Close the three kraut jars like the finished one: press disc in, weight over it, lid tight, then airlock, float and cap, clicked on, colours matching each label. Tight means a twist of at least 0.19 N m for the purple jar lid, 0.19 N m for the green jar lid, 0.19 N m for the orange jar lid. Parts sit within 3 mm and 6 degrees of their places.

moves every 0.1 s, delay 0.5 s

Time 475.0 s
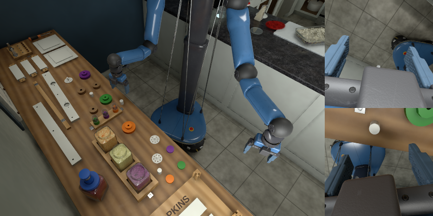C552 R438740469500600500410500543094e484701532 L612717347500600500410500543094e602664427

hold
B502499497
B506498491
B512495482
B517492473
B522490465
B526489459
B529487455
B530486453
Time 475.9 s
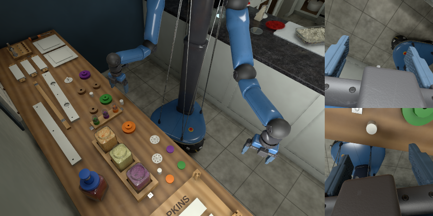C552 R436739471500600500411500545094e483701532 L608717345500600500411500545094e600664425

B529486452
B528487453
B527488456
L501499501 B524489461
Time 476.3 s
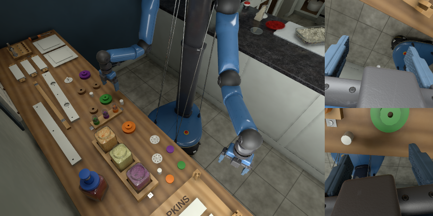C552 R417740478500600500417500556094e471701533 L570717331500600500417500556094e572664411

B520491468
B516493475
B511496483
hold
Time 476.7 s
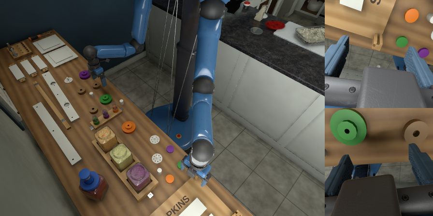C552 R399740488500600500425500566094e462701535 L533717323500600500425500567094e549664403

hold
hold
hold
hold
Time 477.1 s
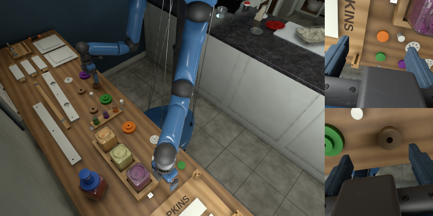C552 R387740497500600500432500573094e453701539 L504717320500600500432500574094e524664397

R498501500
hold
hold
hold
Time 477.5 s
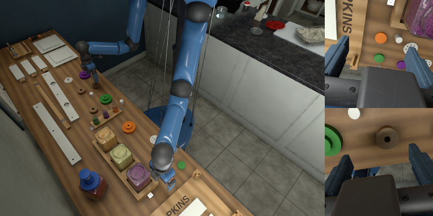C552 R388739498500600500432500573094e453701539 L505717320500600500432500574094e524664397

hold
R501501500 L501501500
R500506500e500507500 L500506500e500507500
R499512500e500513500 L499512500e500513500
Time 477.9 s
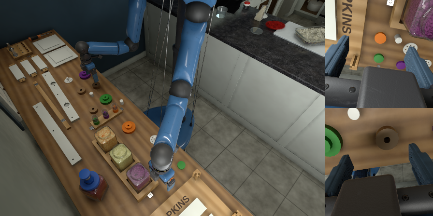C552 R387740498500600500432500573094e453701539 L504717320500600500432500574094e524664397

R499514500e500515500 L499514501e500515500
R500509500e500509500 L500508500e500510500
hold
L501499500
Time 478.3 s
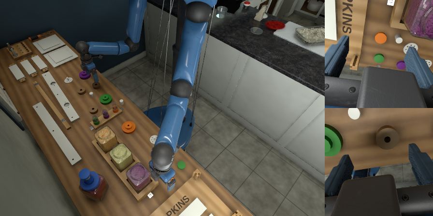C552 R388740498500600500432500573094e453701539 L505717320500600500432500574094e524664397

hold
hold
hold
R488501504499502502460 L498505510499498501460
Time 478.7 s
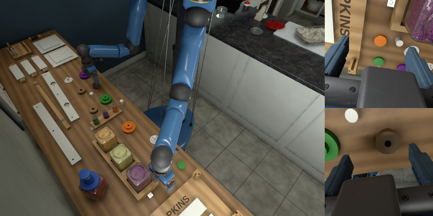C552 R387745498500600500432500573094e453707539 L504722320500600500432500574094e524669397

R474503509497505504460 L497510522497496503460
R461505515495508505460 L496517534495494505460
R452506519494510507500 L495522542493492506460
R446506521494512508460 L494527546493491507460
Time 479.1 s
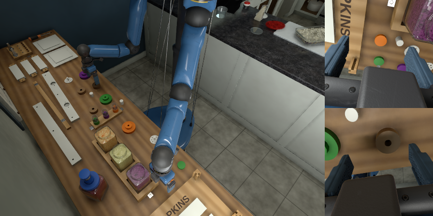C552 R388745498500600500432500573094e453707539 L504722320500600500432500574094e524669397

R444507521495512509460 L494531546493491507474
R444507520495512510471 L494533544492491506500
R445507520495511510500 L494533543492491506500
R450506518496510509500 L495531540493491505500
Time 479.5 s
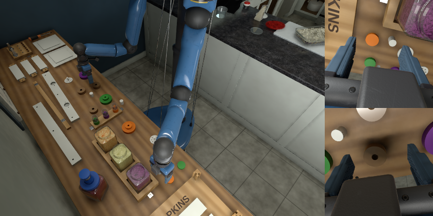C552 R372747503492599494441501580075e448705539 L503729333494599492426501567058e527687413

R457505516497509508500 L496528535493493504500
R468507512499507506500 L497523525495495503500
R479508508499504504500 L498518515498497502500
R489505503 L499511507
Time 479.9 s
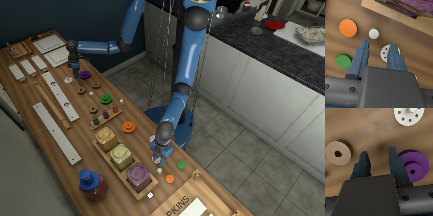C552 R347751512478597488456501590032e437702540 L500743353486597479417500556032e533703440

hold
hold
hold
L500506500
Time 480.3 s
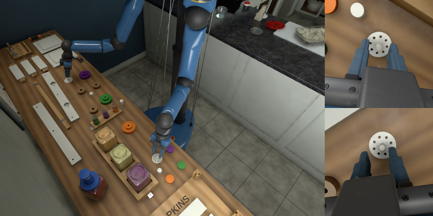C552 R333754518469594488465500594032e430699541 L498753364484594470413500549032e537707454

L500514499
L500517500
L500516500
L500513500
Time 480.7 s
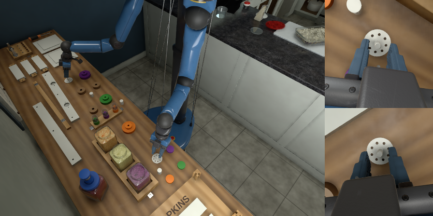C552 R331754518468594488465500594032e429698541 L498755365484594470413500549032e538708457

L501508500
L500503500
hold
L500500500
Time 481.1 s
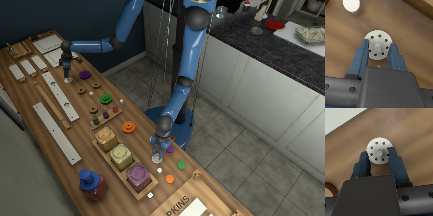C552 R331754518468594488465500594032e429698541 L498761365484594470413500549032e538708457

R500500500 L500500500500501500476
hold
hold
hold
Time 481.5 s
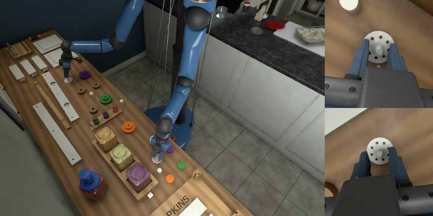C552 R331754518468594488465500594032e429698541 L498764365483594470413500549032e538708457

hold
hold
hold
hold
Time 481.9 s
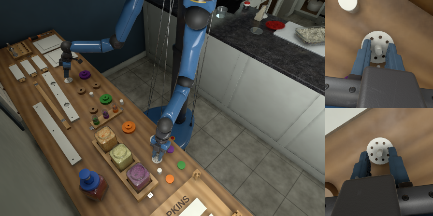C552 R331754518468594488465500594032e429698541 L498764365483594471413500549020e538708457

L501488500
L500474499
L497462494
L493454489
L490456485
L489463483
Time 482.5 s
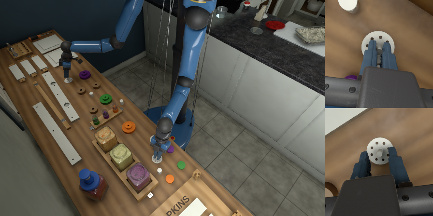C552 R331754518468594488465500594032e429698541 L498762365483594471413500549011e538708457

L492474487
L495484492
L498492496
L500497499
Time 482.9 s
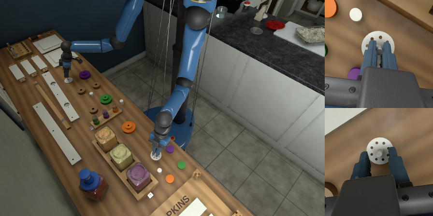C552 R331754518468594488465500594032e429698541 L496743361483594470413500549011e535706450

hold
hold
L497491495499501500500
L494481490
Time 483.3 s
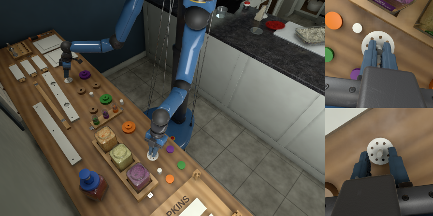C552 R331755518468594488465500594032e429698541 L493736357483594471413500549011e533705445

L490472484
L486466477
L481470469500501500500
L477478465
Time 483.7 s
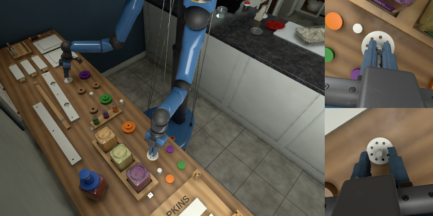C552 R331754518468594488465500594032e429698541 L492734356483594470413500550011e532704443

L478487466
L482495471
L488503479
L492508487500501501500
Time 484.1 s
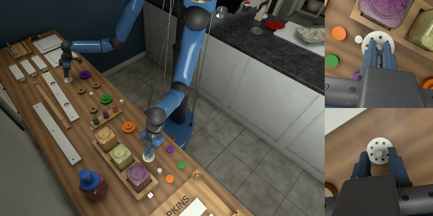C552 R331754518468594488465500594032e429698541 L488722348483594470414501550011e528700435

L497506494
hold
hold
hold
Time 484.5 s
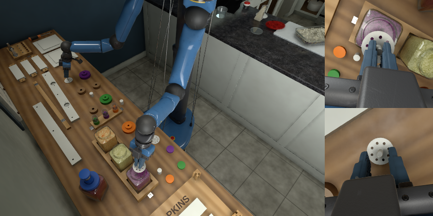C552 R331755518468594488465500594032e429698541 L478718334483594470414500551011e520691420

R500507500 L500503500
R500515500 L499506500
R500518500 L500511500
R500516500 L500515501
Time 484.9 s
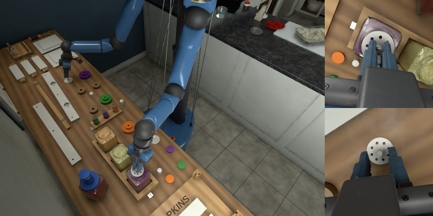C552 R331754518468594488465500594032e429698541 L477720331482594471414500552011e519689418

R500512500 L500517501
R501508500 L500516500
L501512500
L501508500
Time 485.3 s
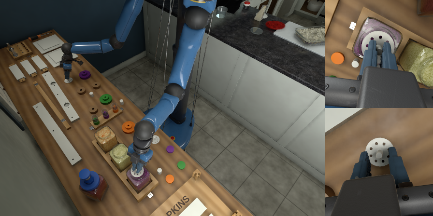C552 R331759518468594488465500594032e429698541 L477722331482594471414500552011e519689418

hold
hold
R500500500501500500476 L500500500500500500511
hold
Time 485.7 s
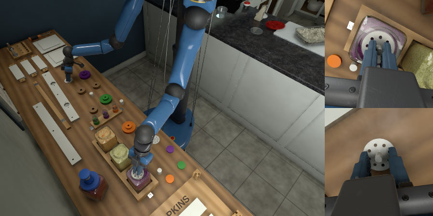C552 R331764518468594488465500594032e428698541 L477729331482594471414500552011e520690420

hold
hold
hold
L500499501
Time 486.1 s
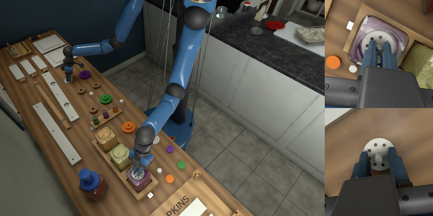C552 R331764518468594488465500594032e428698541 L477731331482594471414500552011e520690420

hold
hold
hold
R500486500 L500486500
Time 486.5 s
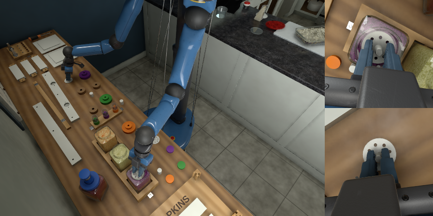C552 R331764518468594489465499594011e428698541 L477731331482594471414500552022e520690420

R501473498 L501474501500500500510
R509470488500499500500 L503473510
R519472476500497499500 L507480522
R526478466500494500500 L510496534500501500500
R531485458499492500500 L511512542500502500500
R534488454499492499500 L513523548500502500500
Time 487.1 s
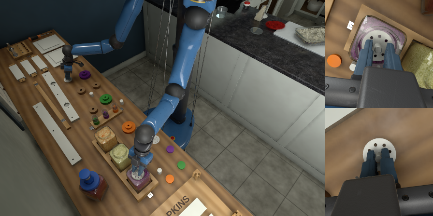C552 R331760518468594489465499594010e428698541 L477727331482594471414500552022e520690420

R535488452500491500500 L514529552500502499500
R535488452500491500500 L514531553500503499500
R535488452500491499500 L514531552501503500500
R534487452500491500500 L514532551501503500500
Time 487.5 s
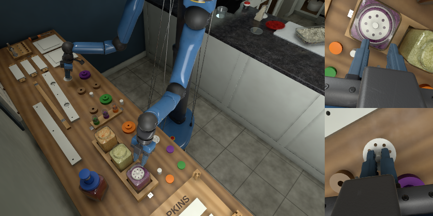C552 R340749506469594487459499591010e434700538 L480722343482594470415500553032e522694425

R535487452499491500500 L513532550
R535488452499492499500 L513530548500502500500
R535488452500491499500 L512527543500502500500
R535488452500491500500 L509523532500502500500
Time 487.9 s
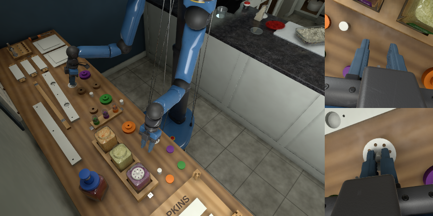C552 R356743485471594483448499585010e441703534 L486734366481594471417501556032e531705447

R535488452500491500500 L505519520
R534487451499491500500 L502511509
R534487451499491499500
R535488452500491499500 L500501500
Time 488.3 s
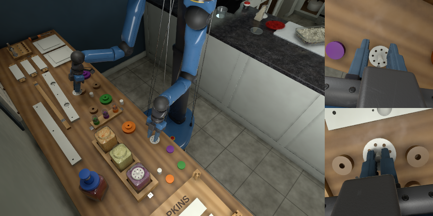C552 R371738463474594479437500578010e445703528 L492748387480594472419501558032e542709469

R535488453500492500500
R535487453499492500500
R535487452499491500500
R535487452500491500500
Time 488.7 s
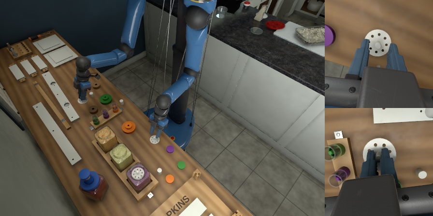C552 R387732441476594475427500568010e446700519 L494754395480594472420501560032e549708479

R535487452500491500500
R535487452500491499500
R534487453499491499500
R531488459499492500500
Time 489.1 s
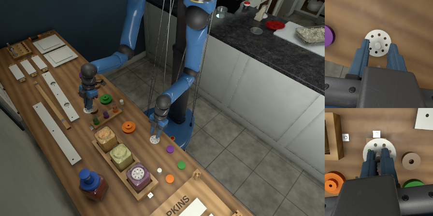C552 R403727420480594472418500558010e448695507 L494755395480594472420501560032e549708479

R526491465500494500500
R519498474500496500500
R512504483499497500500
R506504492
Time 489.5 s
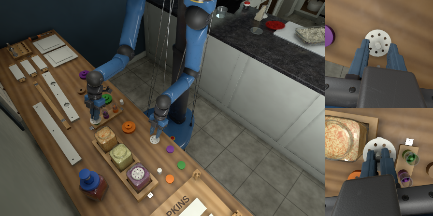C552 R418721398484594470411500546010e451686492 L494755395480594472420501560032e549708479

hold
hold
hold
R500500501
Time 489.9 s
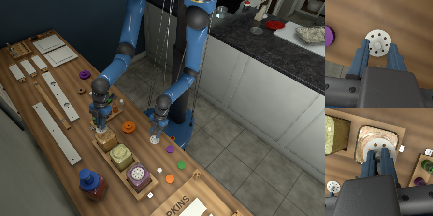C552 R429719384487594469408499539010e454675480 L494755395480594472420501560032e549708479

R500502501 L500503500
R500504500 L500510500
R500509500 L500516501
R500513500 L500518501
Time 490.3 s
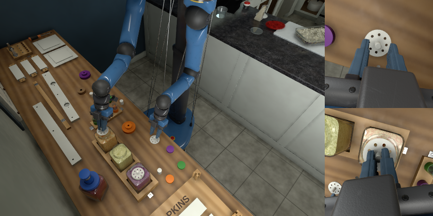C552 R429720383487594468407500538010e454674479 L494755395480594472420501560032e549708479

R500517501 L500515500
R500517501 L500510500
R500515500 L500505500
R501510500
